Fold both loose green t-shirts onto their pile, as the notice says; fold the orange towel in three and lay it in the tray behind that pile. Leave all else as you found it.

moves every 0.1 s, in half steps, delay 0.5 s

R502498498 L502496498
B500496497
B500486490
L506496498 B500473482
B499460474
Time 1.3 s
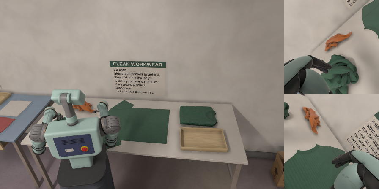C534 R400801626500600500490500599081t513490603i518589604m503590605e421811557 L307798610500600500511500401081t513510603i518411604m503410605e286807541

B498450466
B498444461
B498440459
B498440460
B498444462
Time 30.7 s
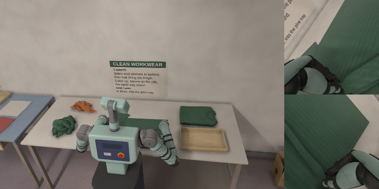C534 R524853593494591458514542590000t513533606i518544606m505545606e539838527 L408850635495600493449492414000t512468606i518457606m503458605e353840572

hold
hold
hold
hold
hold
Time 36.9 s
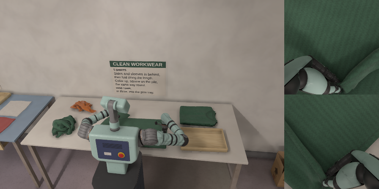C534 R525854599487558419509582557000t513533605i518545606m505545606e559811554 L408853638457558430471418451000t512467606i518457606m503459605e361808612

hold
hold
hold
hold
hold
hold
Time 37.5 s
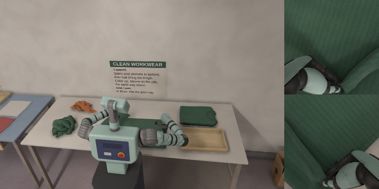C534 R525854599487558419509582557000t513533605i518545606m505545606e559811554 L408853638457558430470418450000t512467606i518457606m503459605e361808612

hold
hold
Rt506542472i497471483 Lt507457472i496528483
Rt504531483i498481490m499492494 Lt505468482i498518490m501505496
Rt501504496i500503499m499507498 Lt502495496i500495500m500490500
Rt500485499i500516499m499516499 Lt501514499i499487500m500481501
Rt500481499i500518499m500517500 Lt501518499i500480499
Rt500480500i499517499m500514501 Lt500521500i499481499m500485501
Rt500491500i500507500m500506500 Lt500510500i500490500m500494500
Ri500501500m500501500 Lt500502500i500498500
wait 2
Rt500501500
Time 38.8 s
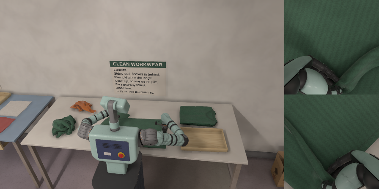C534 R525854599487558419509582557026t513521604i518559605m503560605e559811554 L408853638457558430470418450024t513479604i518443605m503441605e361808612

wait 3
R501494512 L505494510
R503492524 L513492523
R504492530 L516492529
R504492530e494484532 L514492529
R504490530500500500500 L515490527
R504488530502500500500 L515488525502500498500
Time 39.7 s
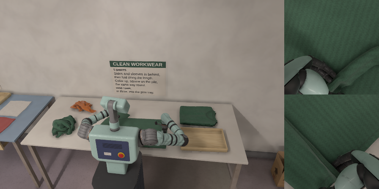C534 R525854600487558419509582557034t513516604i518563605m503563605e559811555 L408853639457558430470418450034t513484604i518437605m503437605e362808613

R504484530512500497500 L509484525510500493500
R504480530524500495500 L505480524521502487500
R502478530530500496500 L501478526525502485500
R502478530530500496500 L499476526525502483500
R504478530528500494500e488522495 L499476524525502483500
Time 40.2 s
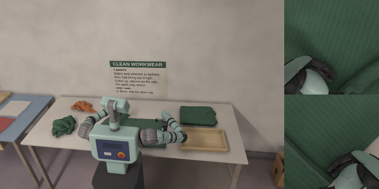C534 R526852609487557419509582557034t513516604i518563605m503563605e557807562 L413851647458557430470418451034t513484604i518437605m503437605e371805616

R504480532528500494500 L501478524525502485500
R504480532528500496500 L501478526525502485500
R504480530530500496500 L501478526525502483500e493518488
R504480528530500494500 L501478524525502483500
R504480530528500494500 L503478522525502483500
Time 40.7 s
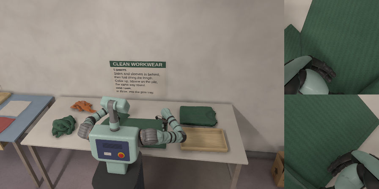C534 R527848617489573432511568572034t513516604i518563605m503563605e556809561 L414847654464573441461431438034t513484604i518437605m503437605e368807615

R504480530528500496500 L501480524525502485500
R504480530530500496500 L501480526525502485500
R502480530530500496500e482524497 L501480524525502483500
R502482528526500495500 L501480522523502485500
R501488516516500497500 L499486512515502491500
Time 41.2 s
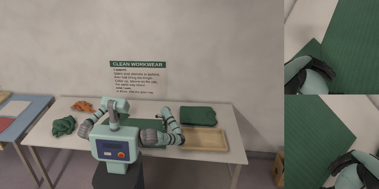C534 R529844628493590457514543589034t513516604i518563605m503563605e553816559 L415841663477590464451457424034t513484604i518437605m503437605e363811611

L500492504506500496500
hold
hold
R503510524504500498500 L509512525510506505500
R507520550508500498500 L517524553521512511500
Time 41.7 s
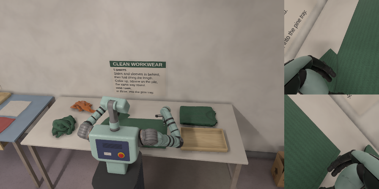C534 R531840637497598480515520597034t513516604i518563605m503563605e550820558 L416837671489598483445480419034t513484604i518437605m503437605e361814608

R509524561510500499500 L520528565525512513500
R511524561510500499500 L522530565527512514500
R511522559510500497500 L521528563527512514500
R509522559512500497500 L521528561527514514500
R509522559512500499500 L521528563529514514500
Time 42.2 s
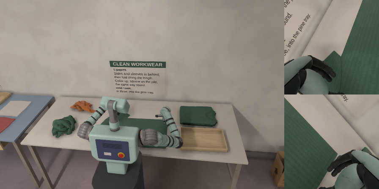C534 R531841642498599484515516598034t513516604i518563605m503563605e547821560 L417839676487599491443485419034t513484604i518437605m503437605e364814609

R509522559512500499500 L520528565529512514500
R509522559512500497500 L521528563527512512500
R509520555510500497500 L519526559525512511500
R506510532 L510514535518508509500
R501502510
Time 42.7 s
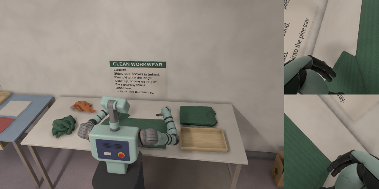C534 R534849659499600493515508599034t513516604i518563605m503563605e541820569 L423848695475595516435496424034t513484604i518437605m503437605e375811613

L498494498
hold
hold
R500504498 L498504500
R500510498 L498512502
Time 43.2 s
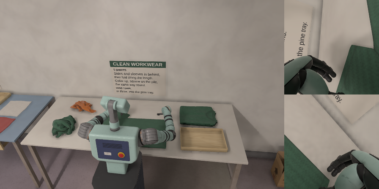C534 R537854672500600499515501599034t513516604i518563605m503563605e537818576 L427855710468588536428503430034t513484604i518437605m503437605e386806616

R500514498 L498514502
R498512498 L498512500
R498508498 L498508498
R498504498 L498506496
R498504498 L498504496
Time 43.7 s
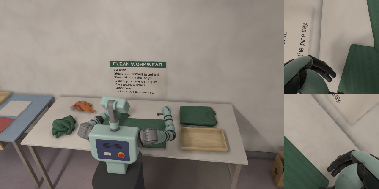C534 R537855672500600500515500599034t513516604i518563605m503563605e537818576 L427855710468587537428503430034t513484604i518437605m503437605e387805616

R498504498 L498502496
hold
hold
Rt500501500i500498500m500497500 Lt500497500i500502500m500503500
Rt500504500i500496500m500495500 Lt500495500i500504500m500505500
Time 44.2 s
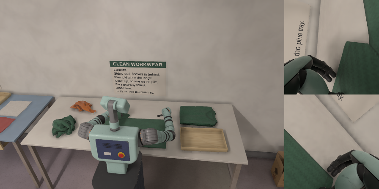C534 R537859672500600500515500599034t513516604i518563605m503563605e536819575 L427859711468587537428503430034t513484604i518437605m503437605e391804616

Ri500496500 Lm500505500
Ri500496500m500495500 L496500496t500495500i501504500m500505500
Rt500504500i500496500m500495500 Lt500496500i501504500m500505500
Ri500496500m500495500 L496500496500500500500t500496500i501504500m500505500
Rt500504500i500496500m500495500 Lt500496500i500505500m500506500
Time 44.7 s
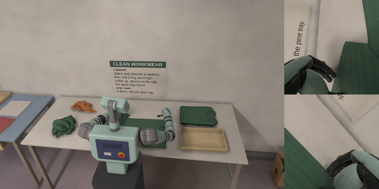C534 R537859672500600500515500599031t513517604i518561605m503561605e536819576 L427859711468587537428503430031t512482604i517438605m503440605e391804616

Rt500504500i500496500m500495500 Lt500496500i500505500m500506500
Rt500505500i500496500m500495500 Lt500496500i500506500m500506500
Rt500505500i500496500m500495500 Lt500496500i500506500m500506500
Rt500505500i500496500m500495500 Lt500496500i500507500m500506500
Rt500506500i500495500m500495500 Lt500496500i500508499m500506499
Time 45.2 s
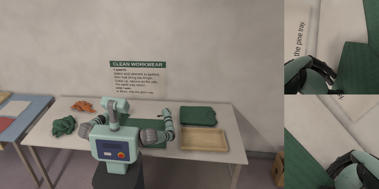C534 R537859672500600500516500599022t513520604i518556605m503554605e536819576 L428859711469587537428504430021t512477604i518441605m503446605e391804616

Rt500506500i500495500m500495500 Lt500495500i500509499m500506499
Rt500507500i500495500m500495500 Lt500495500i501509499m500506500
Rt500507500i500495500m500494500 Lt500495500
Rt500508499i500495499m500494499 Lt500495500i500507499
Rt500504499i500494499 Lt500494500i500507499
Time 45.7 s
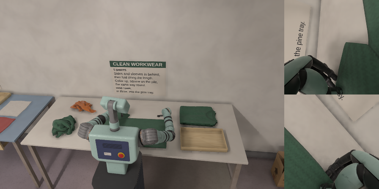C534 R537859672500600500516500599012t513524605i518550605m503547605e536819576 L428859711469587537428504430009t512472604i517446606m503455606e391804616

Ri500495499 Lt500493499i500507498
Lt500492499i500508498
Rt501514496i499495498m501495498 Lt501488496i499509497m501504498
Rt503530488i498486493m502490495 Lt503473487i498519491m501509494
Rt506542477i497477486m502486491 Lt506458475i496529483m502513491
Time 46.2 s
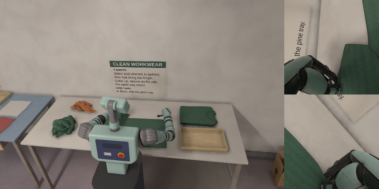C534 R537859672500600500515500599002t512527606i518543605m503541606e536819576 L428859711469587537428504430000t513467605i518454606m503461606e391804616

Rt507544473i497475484m503484490 Lt507455472i496532481m501513491
Lt507456472
hold
Li495531481
Ri497474484m503484489
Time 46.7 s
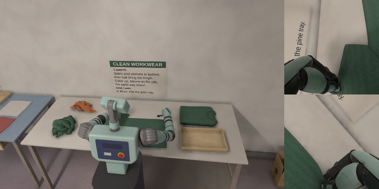C534 R537859672500600500515500599000t512529605i517541605m502539606e536819576 L428859711469587537428504430000t512464605i518455606m504465604e391804616

hold
Rt507543473 Lt509466476i495529482m501506496
Li496524484
Ri497474483 Lt508475481
hold
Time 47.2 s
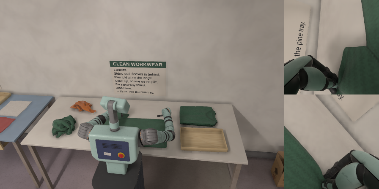C534 R537859672500600500515500599000t512530605i518541605m503540606e536819576 L428859711469587537428504430000t510455603i519457606m504469601e391804616

hold
Li497521486
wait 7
R498500496502500500500 L496496494
R498492492504500500500 L495480484502498498500
R497484486506500498500 L496460472504494494500
R497476480508502498500 L494450464506492492500
R497474478510500499500 L492446460506492492500
R497476478510500499500 L492450458506492492500
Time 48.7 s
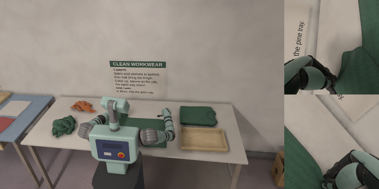C534 R537859672500600500515500599000t512530605i518540605m503540606e536819575 L427859711468587537428503430000t510447599i517464603m504469601e390805616

R495478480510500499500 L494456462506492492500
R497486488 L495472476504494494500
R500494496502500500500
hold
R498498498
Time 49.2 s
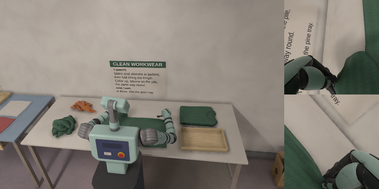C534 R536855669501600507516493599000t512530605i518540605m503540606e540822568 L426849703471587539433511427000t510447599i517464603m504469601e375814611

hold
hold
L500496496
hold
L500496498
